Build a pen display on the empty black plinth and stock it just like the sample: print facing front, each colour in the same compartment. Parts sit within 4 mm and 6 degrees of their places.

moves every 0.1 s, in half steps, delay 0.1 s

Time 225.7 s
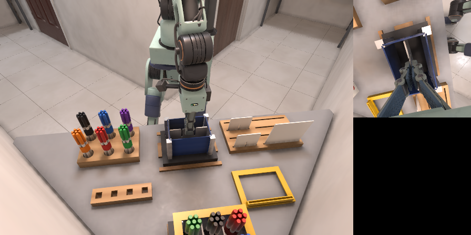C547 R509630358500600500489500599001e495497418

R500508500
hold
hold
R500504500500500500510
R500504500500500500507
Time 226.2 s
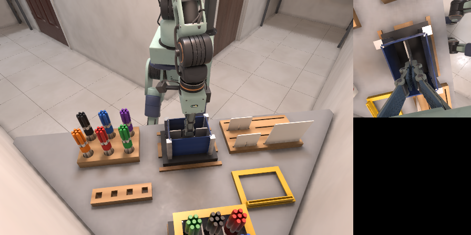C547 R509631358500600500489500599001e495498417

hold
hold
R500492500
R500480500
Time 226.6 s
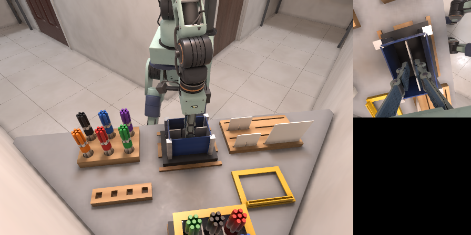C547 R509631358500600500489500599016e495498417

R500466500
R502454502
R513452504
R528464512
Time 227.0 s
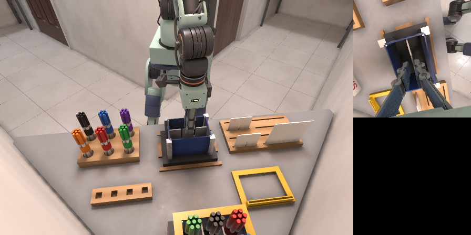C547 R509626358500600500489500599013e495495422

R552482520
R577496526
R592504531
R599508534
